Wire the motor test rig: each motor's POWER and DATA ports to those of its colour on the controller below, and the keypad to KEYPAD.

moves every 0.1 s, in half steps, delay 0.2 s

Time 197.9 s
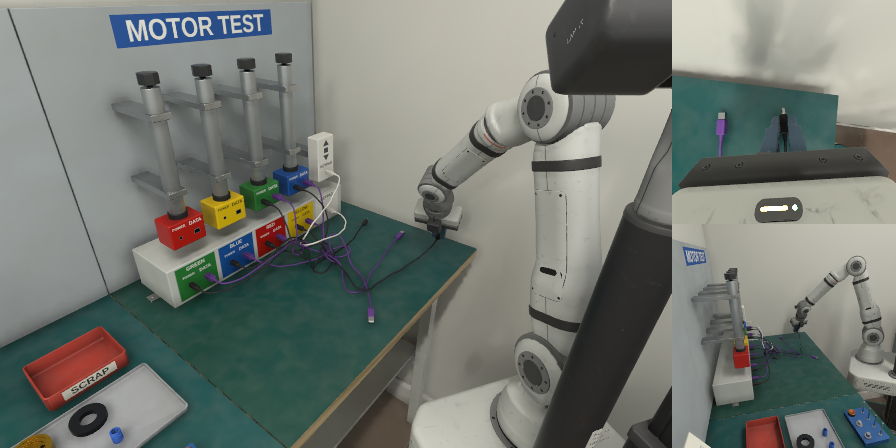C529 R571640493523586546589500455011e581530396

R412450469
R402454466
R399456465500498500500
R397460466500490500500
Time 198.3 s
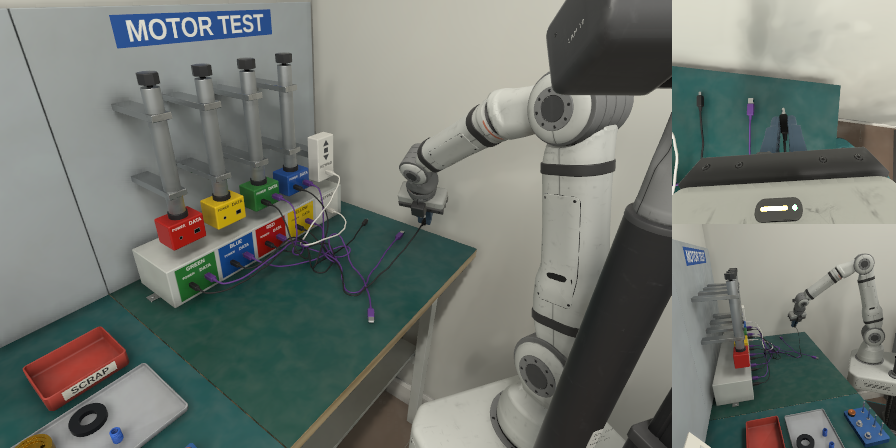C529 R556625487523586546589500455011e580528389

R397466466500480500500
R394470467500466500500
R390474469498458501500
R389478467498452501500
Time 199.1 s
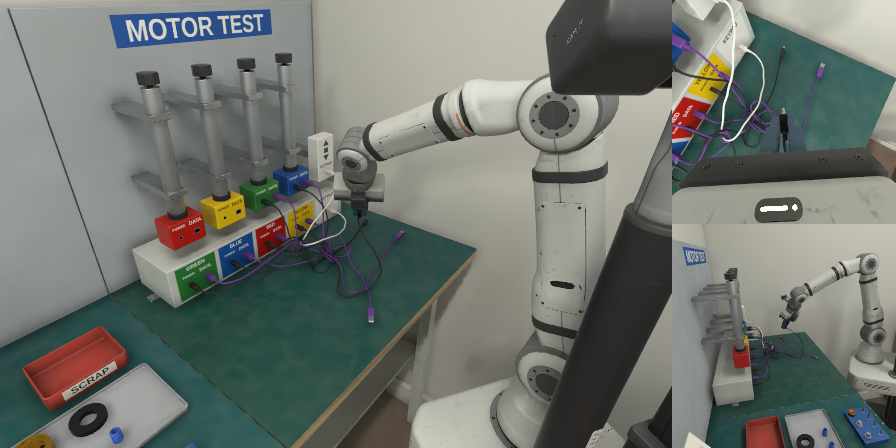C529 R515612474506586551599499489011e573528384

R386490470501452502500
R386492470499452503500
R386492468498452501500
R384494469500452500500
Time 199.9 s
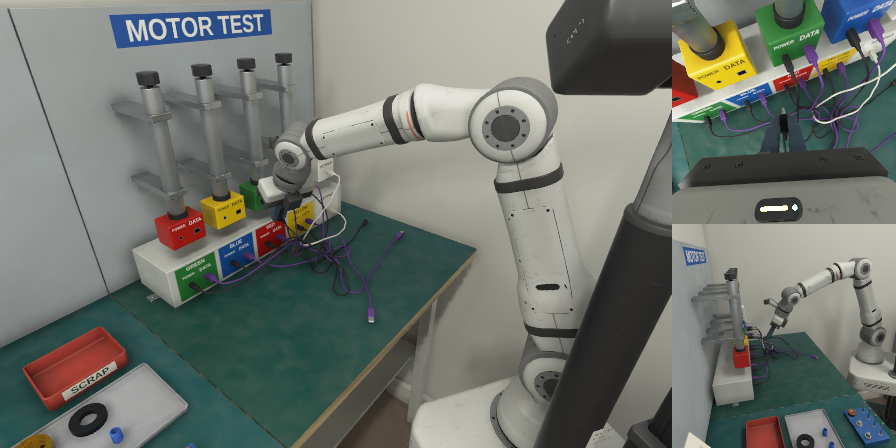C529 R463606459470586542581499558011e557533388

R432508500500478500500
R458510507499488503500
R478510510
hold
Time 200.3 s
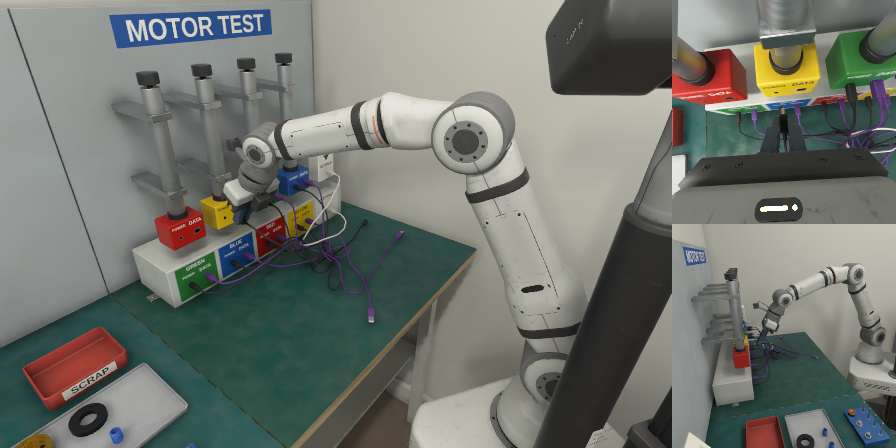C529 R444607456461586534565499576011e547539392

R499502503
hold
hold
hold
hold
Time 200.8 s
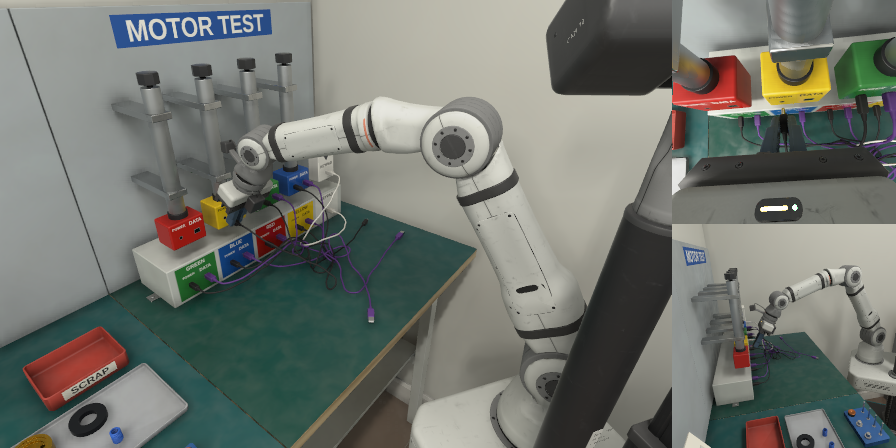C529 R441608457460585533563500577011e544540393

hold
R498500501
R495500504
R492498507
R490498508
R490498508502500499500
R490500508
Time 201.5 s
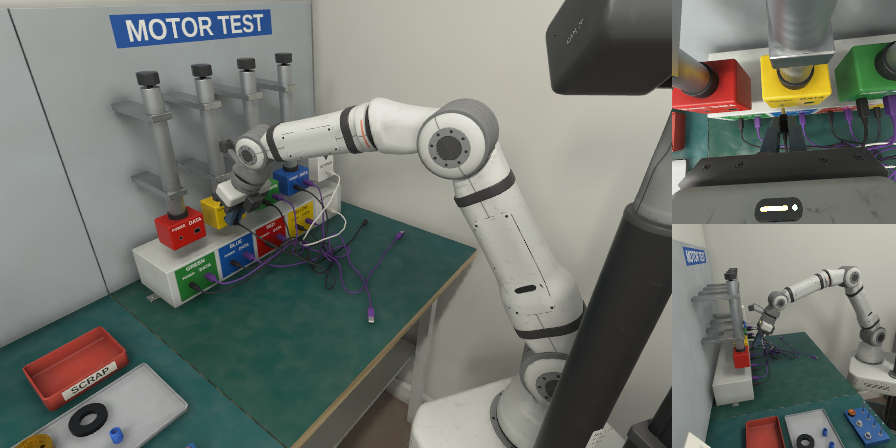C529 R440608458460585533563500577011e543541394

R491498510
R491498510
R489498511
R487498511
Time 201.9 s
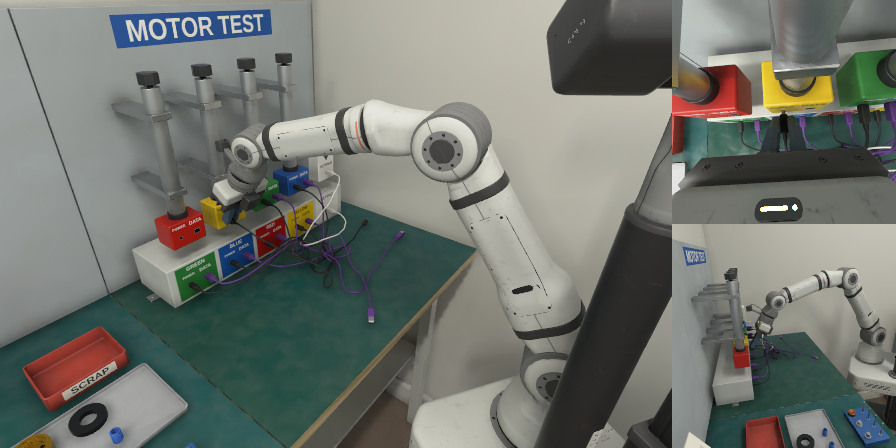C529 R438608459460586533563499577011e541543395

R489500511
hold
hold
R497498503
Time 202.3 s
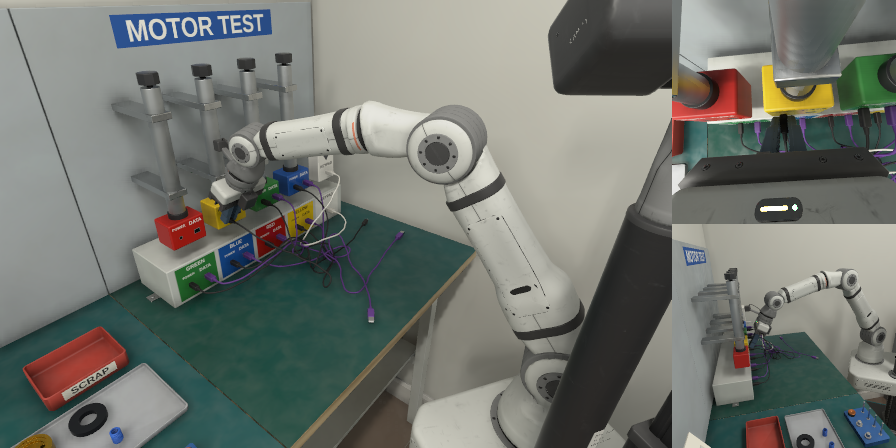C529 R437608460461586533563499577011e540544396

R502498499
R504498499
hold
hold
R502498499
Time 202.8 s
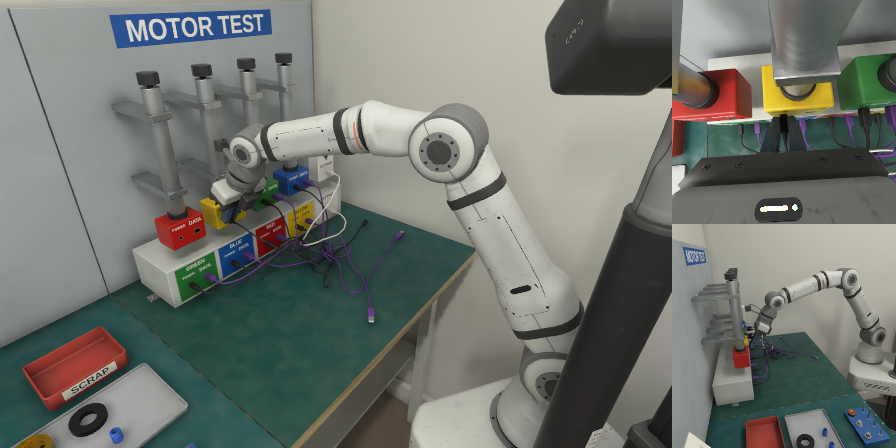C529 R437608460460585534563499577011e541543395

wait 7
R500500500500500500519
hold
hold
hold
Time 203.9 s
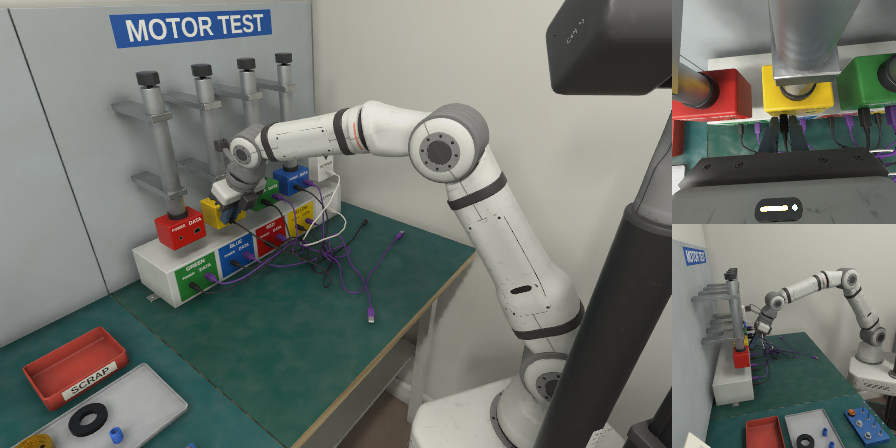C529 R437608460460585534563499577014e541543395

R502496499
R507488495
R515480488500498500500
R526470478500490500500
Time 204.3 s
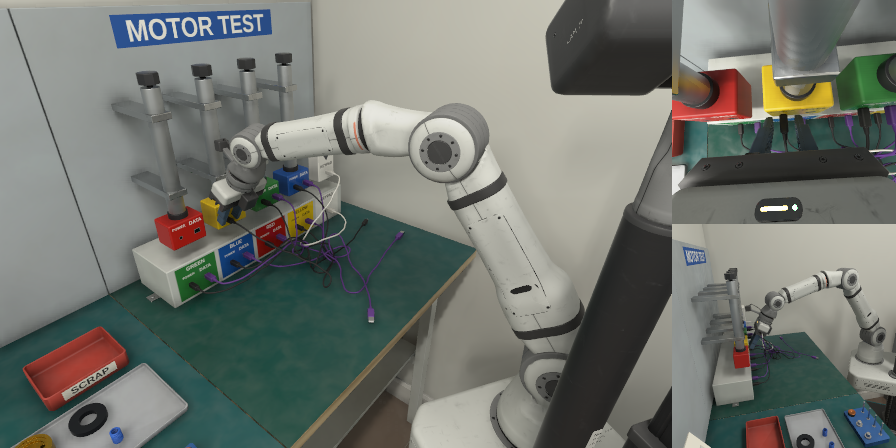C529 R437608460460585534563499577030e541543395

R535468468500480500500
R547476459500464500500
R555488452499450498500
R560496450499442498500
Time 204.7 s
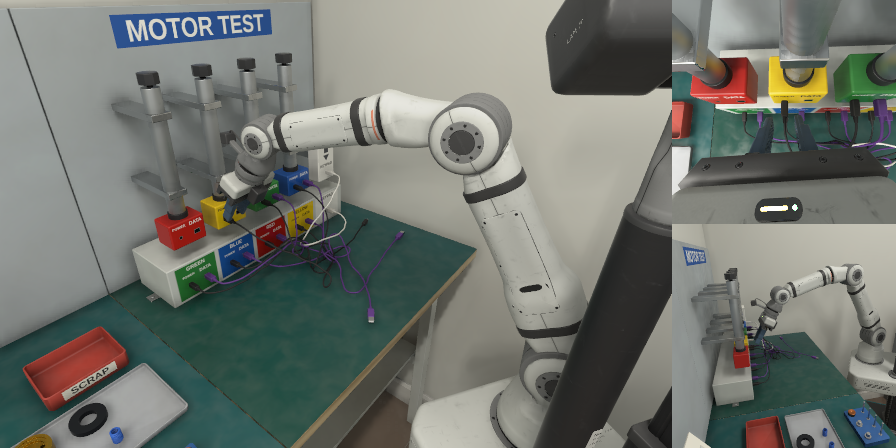C529 R443602455457585530555499584030e547539392

R561498447499438498500
R563500446499436498500
R565500446500436500500
R567504449500436500500
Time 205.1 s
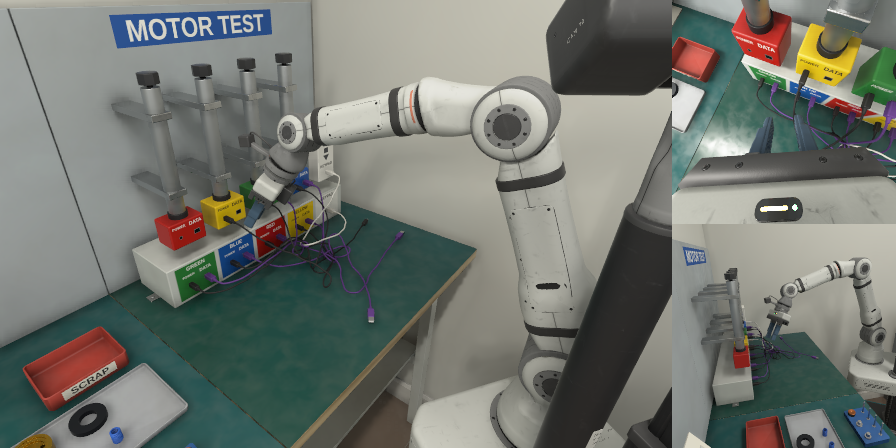C529 R456601444449586509516499599030e560532388

R568510453499436498500
R570526465499436498500
R575540478499436498500
R579552488501436497500
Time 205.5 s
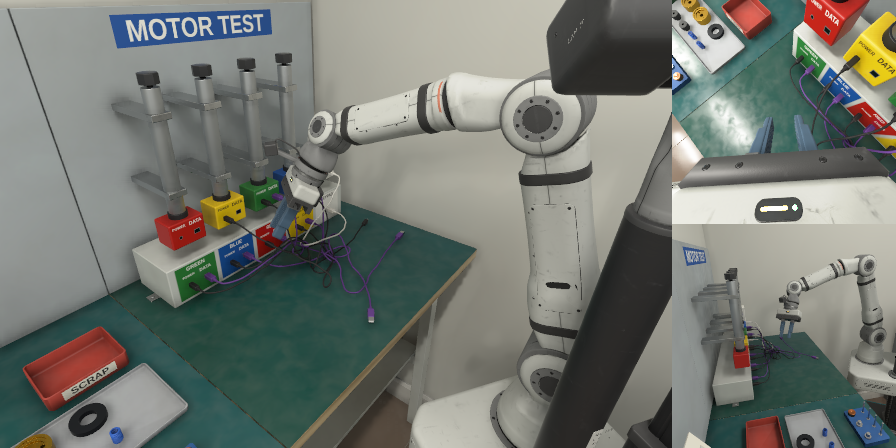C529 R470603434450586486470498595030e568529385

R581558493501436497500
R586560489499436498500
R588558484499436498500
R590556477502436499500
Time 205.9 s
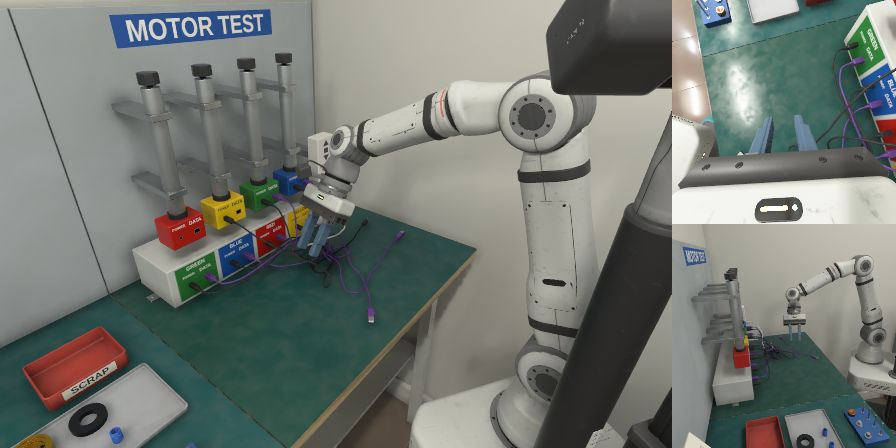C529 R487614431463586466431499572030e569530388

R593554474502436499500
R593556474502438499500
R585556477499442498500
R566556482499454498500
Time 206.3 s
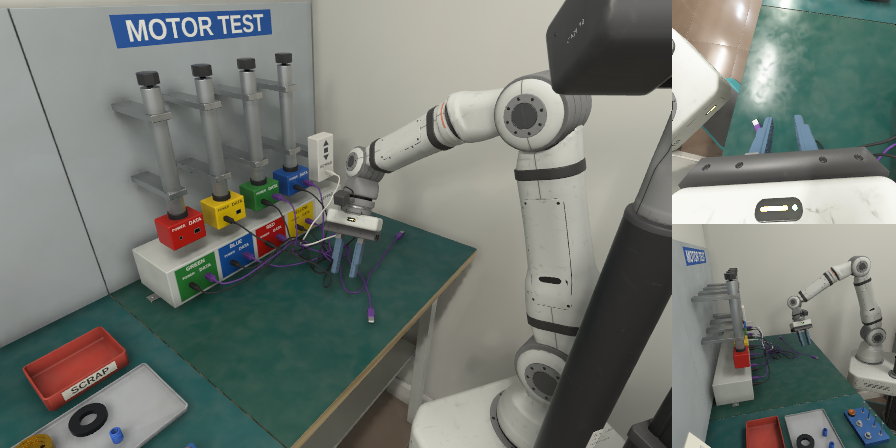C529 R506626426482587453406499534030e570530392

R546552487501468497500
R525540493502484499500
R507526497
R501514502
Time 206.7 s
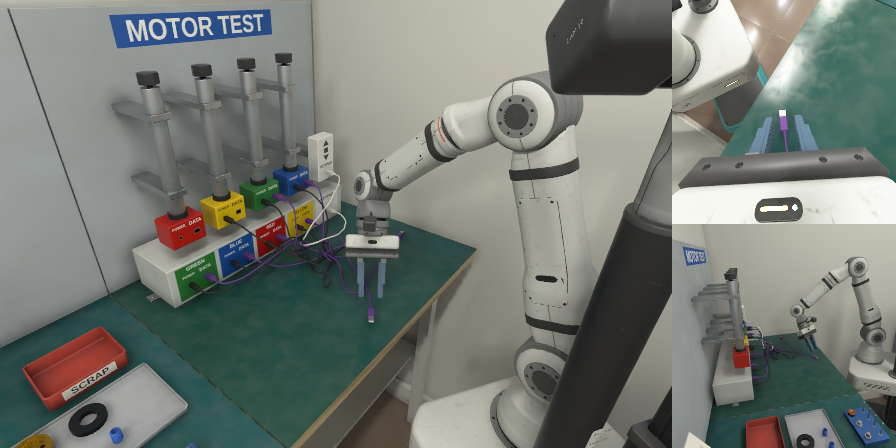C529 R518637423497587450400499505030e568531394

hold
hold
hold
hold
hold
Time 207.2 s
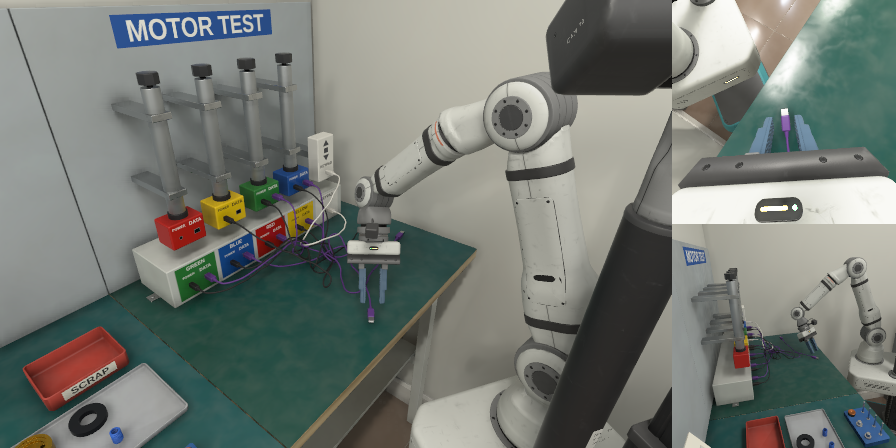C529 R519640423497587451400499504030e567532395

hold
R499506498
R499516498
R499530498498498501500
R497536499
R497532499497500499500
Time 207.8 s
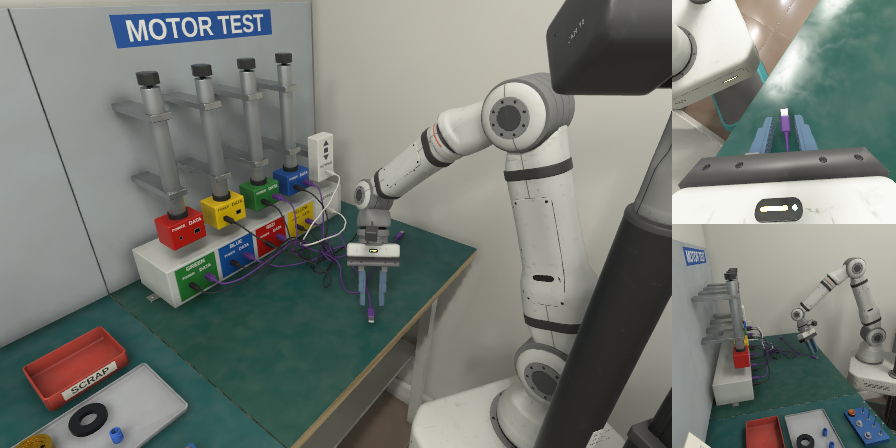C529 R519641423497587451400499504030e567532396

R499522498
R500512500
hold
R500500500
